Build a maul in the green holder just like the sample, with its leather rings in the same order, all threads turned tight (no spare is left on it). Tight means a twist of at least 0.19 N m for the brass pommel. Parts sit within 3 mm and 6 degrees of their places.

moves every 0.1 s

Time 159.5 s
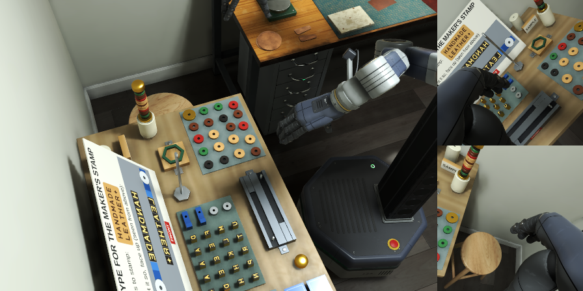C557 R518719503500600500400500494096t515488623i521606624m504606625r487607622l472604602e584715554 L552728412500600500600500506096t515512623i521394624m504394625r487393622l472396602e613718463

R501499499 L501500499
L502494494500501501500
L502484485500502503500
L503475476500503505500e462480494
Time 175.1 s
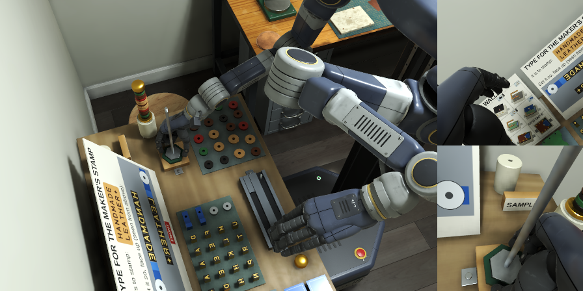C557 R464787431495592462402502518037t515511624i515582625m506543574r490540566l479539559e553746498 L538687330475597495595526519096t515512623i521394624m504394625r487393622l472396602e535657393

Re478489522
Re476486523
Re473483523
Re471480522
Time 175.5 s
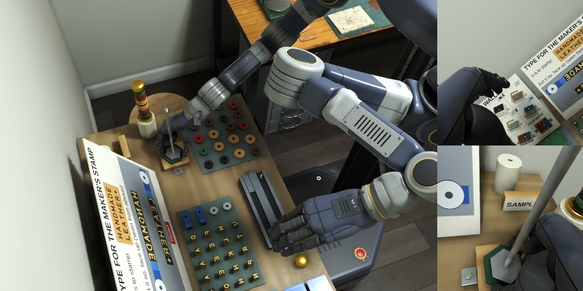C557 R465788431495592462402502518037t515511624i515582625m506543574r490540566l479539559e543741508 L538687330475597495595526519096t515512623i521394624m504394625r487393622l472396602e535657393

Re470477520
Re469475517
Re469473514
R501499500e468471511
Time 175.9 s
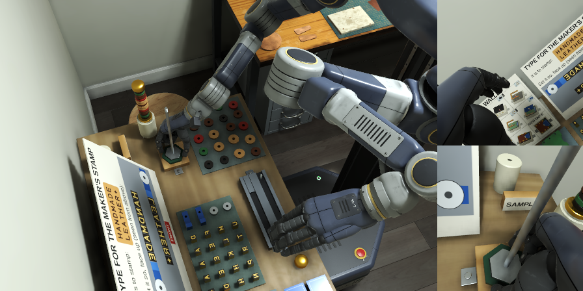C557 R465788431495592462402502518037t515511624i515582625m506543574r490540566l479539559e530730516 L538687330475597495595526519096t515512623i521394624m504394625r487393622l472396602e535657393

Re468469507
Re475475503
R501499500
hold
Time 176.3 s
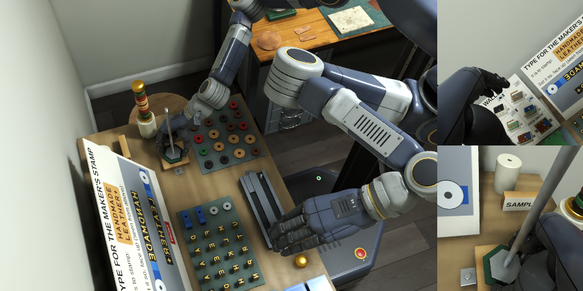C557 R464788432495592462402502518037t515511624i515582625m506543574r490540566l479539559e521720518 L538687330475597495595526519096t515512623i521394624m504394625r487393622l472396602e535657393

hold
R502492507t500497500i500504500
R504483513e501490514
R504474517501500500500i500503500e499483518
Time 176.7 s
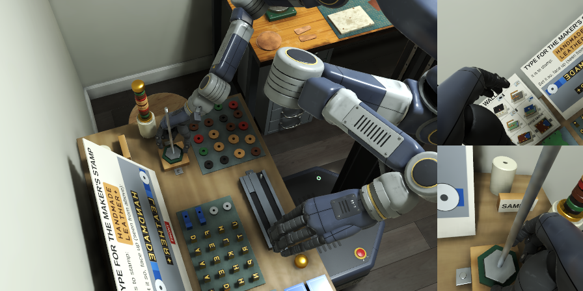C557 R465784434495592462402502518040t515509625i515585625m506543574r490540566l479539559e521719521 L538687330475597495595526519096t515512623i521394624m504394625r487393622l472396602e535657393

R503467517502500499500e497480517
R500457512504500499500e490475512
R498449505505500500500e483470506
R497445501505499500500e480467501
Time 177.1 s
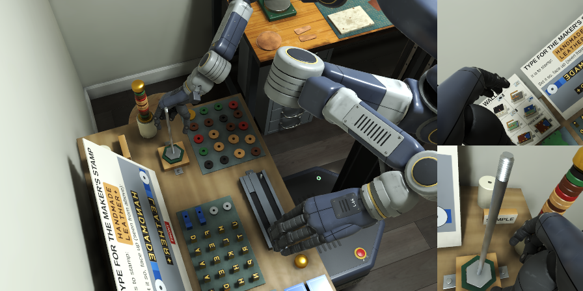C557 R465766440495594466402502518041t515508625i515586625m506543574r490540566l479539559e518708527 L538687330475597495595526519096t515512623i521394624m504394625r487393622l472396602e535657393

R496444500506499499500e480466499
R495444500506499499500e482468497
R492446500505499500500e483467494
R481453499505500500500e483469491
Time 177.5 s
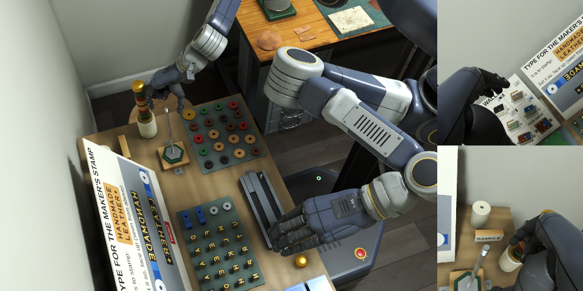C557 R462742441496597474401501517041t515508625i515586625m506543574r490540566l479539559e510693526 L538687330475597495595526519096t515512623i521394624m504394625r487393622l472396602e535657393

R467463497504500500500e482473483
R456479493502500500500e484484480
R450495492500501500500e485496475
R450509490499502500500e486503472
